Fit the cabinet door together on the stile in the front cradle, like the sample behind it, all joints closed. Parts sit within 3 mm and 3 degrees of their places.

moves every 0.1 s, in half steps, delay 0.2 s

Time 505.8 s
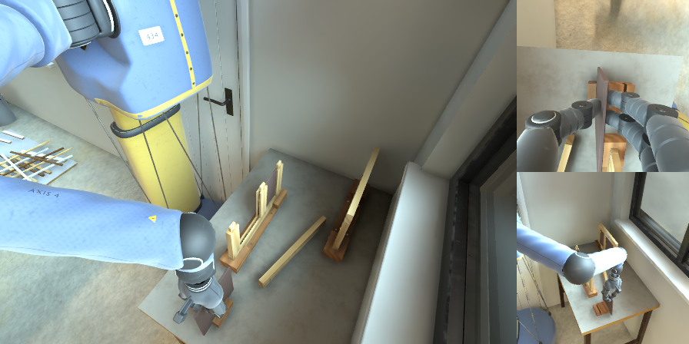C545 R466686313495600503414494551000t500488676i515511678m485511678e377547302

R522394548e505456503
R529388568501500501500e524448506
R537388583e532448506
R539392588503500503500e542450508
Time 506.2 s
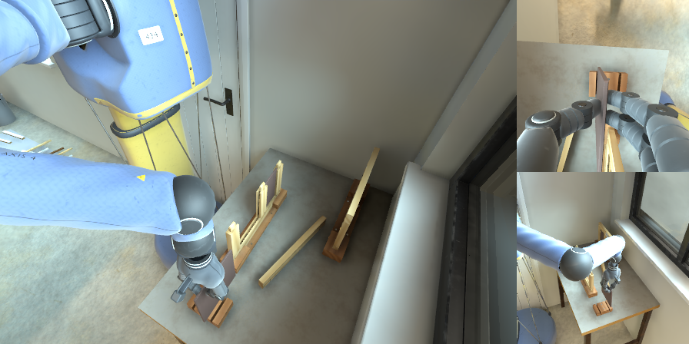C545 R468668320495600503414494551000t500488676i515511678m485511678e374540303

R539396591
R540400593503500503500
R541404600
R543408601503500503500e567448518
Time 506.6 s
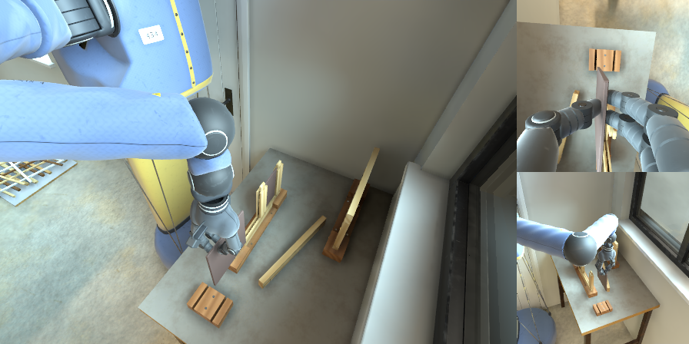C545 R476646337494600503414494551000t500488676i515511678m485511678e382528304

R547414606503500503500e574444522
R548424610e582446528
R545446604503500503500e582432537
R540470593e575418545
